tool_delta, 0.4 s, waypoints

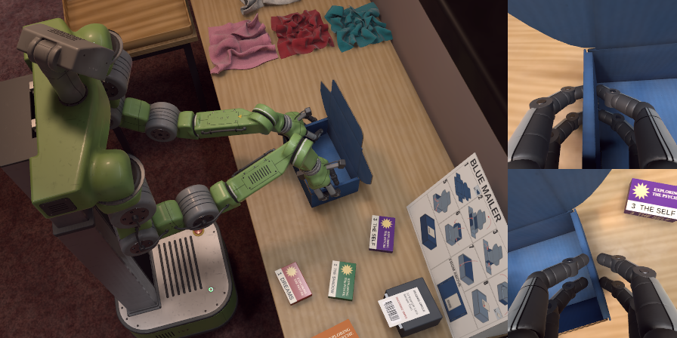R 91 1554 823, 38 93 3, 5 2 -100, 9, tips 19 -11 144, 18 14 147, -18 17 147, -18 -14 147. L 55 1606 1061, 63 73 28, 29 11 -95, 4, tips 19 10 145, 18 -10 144, -18 -6 143, -18 15 143. Base. Camera 2398, -8 86 50, 100 9 0

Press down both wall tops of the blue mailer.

R493504520498497500491t499503500i500491496m500490496r500510496 L475500520501505501496t500487494i500517493m500513494r500492497 B500500500
